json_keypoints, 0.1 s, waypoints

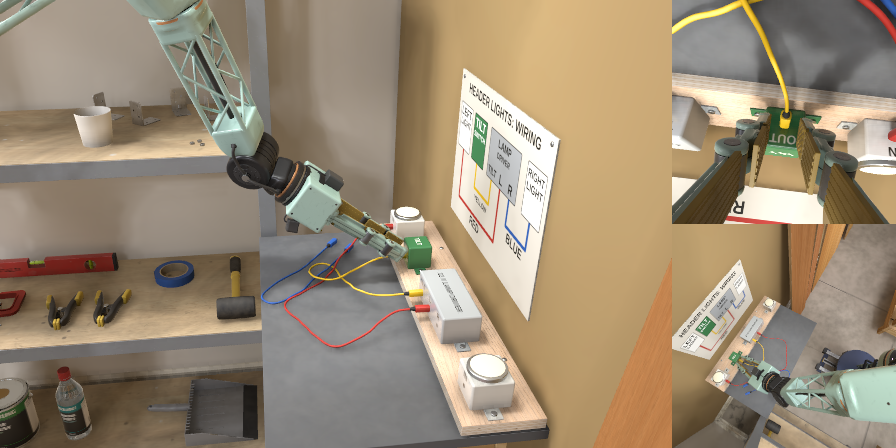R 946 495 66, 81 -3 -59, 4 100 0, 32. Camera 694 -598 689, 11 88 -46, 99 -12 0
{"arm": {"points": [849.0, 499.2, 136.5, 944.9, 469.6, 65.6, 946.9, 521.4, 65.7]}}

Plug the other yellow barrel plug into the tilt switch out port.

{"arm": {"points": [832.1, 501.0, 161.8, 928.7, 472.0, 91.7, 930.1, 524.8, 91.6]}}
